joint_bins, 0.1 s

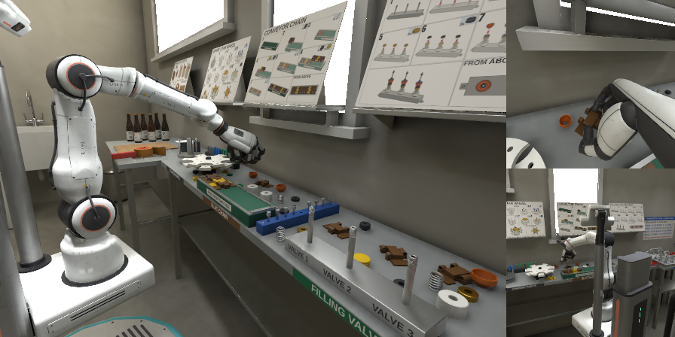R joints -1 -4 113 -45 35 80, 674 -28 98, 41 25 -88, 59 -81 5, 22, tips 24 38 154, 24 97 156, 9 64 89, -14 60 80, -31 59 73. Torso joints 267. Base. Camera -156 -805 364, 72 64 -25, 67 -74 1

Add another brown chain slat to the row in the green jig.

136 122 133 154 122 96 12 128 128 128 128 128 128 128 128 128 128 128 128 128 128 128 128 128 128 128
